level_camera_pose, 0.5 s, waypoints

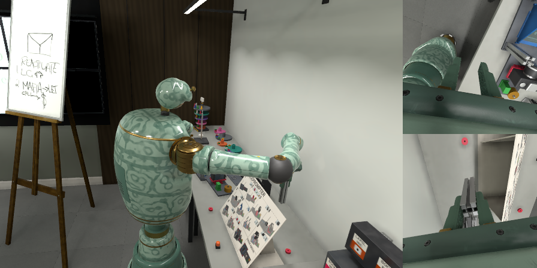R 412 607 1017, 0 100 0, -94 0 -35, 22. L -78 723 1506, -1 100 0, 94 1 34, 32. Base. Camera 919, 1 35 94, 100 -4 0
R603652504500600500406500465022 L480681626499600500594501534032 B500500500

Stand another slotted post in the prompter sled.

R585628525500600500406500466000 L481681627
